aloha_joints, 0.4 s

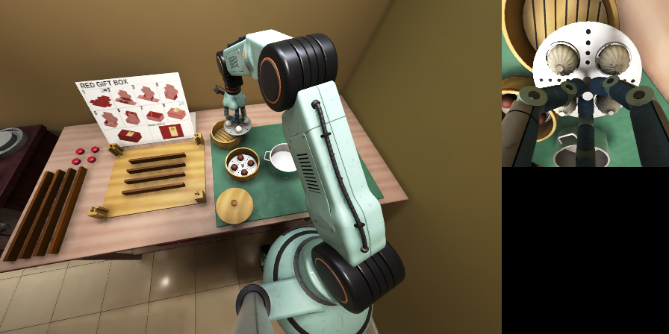R joints -16 46 70 -1 61 89, 597 174 142, 0 0 -100, 30 -95 0, 8, tips 0 -9 146, 11 7 147, -12 8 146. Torso joints 321. Base. Camera 33 200 705, 48 -8 -87, -16 -99 0
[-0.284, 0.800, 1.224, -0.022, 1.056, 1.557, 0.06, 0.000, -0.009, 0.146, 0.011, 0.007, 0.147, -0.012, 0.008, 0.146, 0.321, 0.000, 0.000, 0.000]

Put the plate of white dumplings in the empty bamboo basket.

[-0.360, 0.893, 1.101, -0.022, 1.087, 1.712, 0.00, 0.000, 0.001, 0.141, -0.003, -0.001, 0.139, 0.000, 0.001, 0.140, 0.321, 0.000, 0.000, 0.000]
